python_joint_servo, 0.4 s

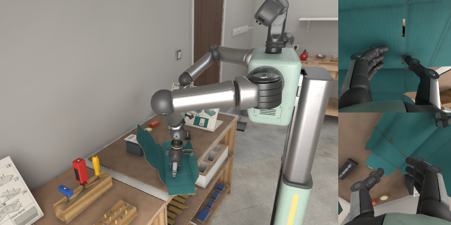R joints 93 38 -115 106 -54 -7 82, 524 -144 966, 14 17 -98, 28 94 21, 49, tips 0 -34 145, 23 33 146, 0 33 147, -23 33 146. L joints 84 17 -126 98 -53 -16 97, 461 86 850, 10 1 -100, -30 95 -2, 48, tips 0 33 144, 23 -23 145, 0 -33 146, -23 -33 146. Torso joints 866. Base. Camera 86 1073 1654, 34 -85 -40, -93 -36 -3
right.servo_j([1.623, 0.661, -2.013, 1.843, -0.947, -0.127, 1.439])
right.gripper.move(0.049)
right.move_thumb(0.000, -0.034, 0.145)
right.move_index(0.023, 0.033, 0.146)
right.move_middle(0.000, 0.033, 0.147)
right.move_ring(-0.023, 0.033, 0.146)
left.servo_j([1.471, 0.289, -2.195, 1.704, -0.920, -0.275, 1.687])
left.gripper.move(0.048)
left.move_thumb(0.000, 0.033, 0.144)
left.move_index(0.023, -0.023, 0.145)
left.move_middle(0.000, -0.033, 0.146)
left.move_ring(-0.023, -0.033, 0.146)
torso.move(0.866)
base.move(0.000, 0.000, 0.000)

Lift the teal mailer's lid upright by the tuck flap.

right.servo_j([1.640, 0.772, -2.121, 1.705, -0.668, 0.131, 0.431])
right.gripper.move(0.050)
right.move_thumb(0.000, -0.035, 0.145)
right.move_index(0.023, 0.032, 0.146)
right.move_middle(0.000, 0.032, 0.147)
left.servo_j([1.458, 0.288, -2.203, 1.692, -0.900, -0.285, 1.674])
left.gripper.move(0.051)
left.move_thumb(0.000, 0.036, 0.145)
left.move_index(0.023, -0.041, 0.147)
